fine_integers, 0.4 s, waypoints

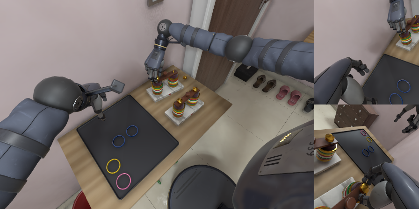R 622 -112 133, 0 0 -100, -31 95 0, 28, tips 15 25 124, 24 69 126, 7 68 125, -10 40 66, -22 39 59. L 540 199 253, 0 0 -100, -90 43 0, 64, tips 15 -7 124, 24 -86 126, 6 -86 126, -10 -40 66, -21 -38 59. Base. Camera 209 222 645, 45 -35 -82, -65 -76 -3
62186,-11170,13262,-4969,30975,60,2846,1526,2509,12430,2421,6863,12570,652,6847,12514,-990,4026,6616,-2151,3919,5923,53954,19868,25274,16810,-26539,24,6425,1483,-700,12447,2352,-8630,12562,627,-8620,12575,-980,-4021,6568,-2116,-3850,5905,0,0,0

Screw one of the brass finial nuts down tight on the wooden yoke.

62227,-11128,13260,-4938,30977,30,1782,1526,3009,12430,2363,6166,12574,652,6347,12514,-991,4031,6627,-2093,3871,5965,53949,19916,25224,16810,-26533,24,6415,1439,-731,12449,2349,-8647,12562,626,-8637,12577,-1020,-4016,6533,-2044,-3863,5826,-2,1,1
